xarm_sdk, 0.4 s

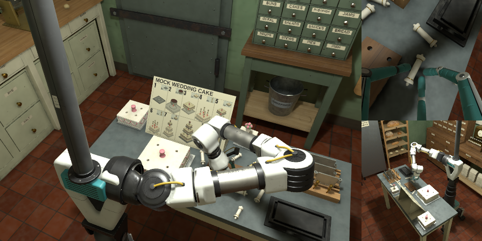R 358 -398 54, -2 -49 -87, -100 4 0, 21, tips 0 -31 199, 8 5 200, -9 5 200. Base. Camera -327 -438 1098, 66 26 -70, 35 -94 -3
arm.set_servo_cartesian([358.1, -397.5, 54.2, -179.9, -29.7, -92.4])
arm.set_gripper_position(102)
arm.move_thumb(0.0, -31.2, 199.2)
arm.move_index(8.5, 4.6, 199.6)
arm.move_middle(-8.6, 4.6, 199.7)
base.move(0.0, 0.0, 0.0)

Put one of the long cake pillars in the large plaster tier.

arm.set_servo_cartesian([359.3, -399.9, 38.1, -179.8, -30.1, -91.9])
arm.set_gripper_position(97)
arm.move_index(8.3, 4.5, 199.6)
arm.move_middle(-8.4, 4.6, 199.7)
